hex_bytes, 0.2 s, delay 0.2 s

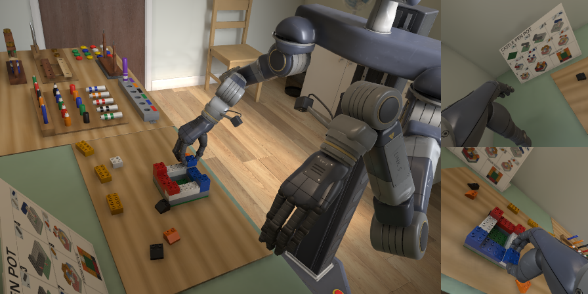R -15 643 882, -1 100 -1, -89 -1 -46, 25, tips 14 28 124, 24 68 125, 5 68 124, -10 43 56, -22 42 51. L 171 430 432, 0 100 0, 74 0 67, 96, tips 15 12 123, 21 -106 124, 4 -106 125, -13 -107 122, -28 -104 102. Base. Camera 718, 7 55 83, 99 -12 0

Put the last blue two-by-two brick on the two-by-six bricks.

80380480B800800800E38800800800800800800800800800800800800800800800800800800800800800000800800800800800800800800800800800800800800800800800800
